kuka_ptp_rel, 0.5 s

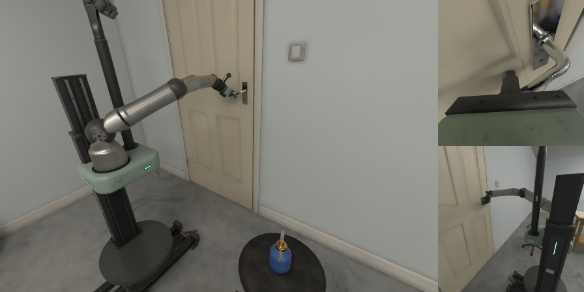R joints -61 67 64 53 -92 39 -119, 137 860 982, 14 80 -58, 92 -32 -21, 0. Torso joints 437. Base. Camera 971 -293 1269, -60 68 -42, 77 63 -6

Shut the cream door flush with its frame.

PTP_REL {A1 -1.83, A2 2.14, A3 1.17, A4 -5.21, A5 2.47, A6 0.04, A7 -6.23}
GRIP(0.3)
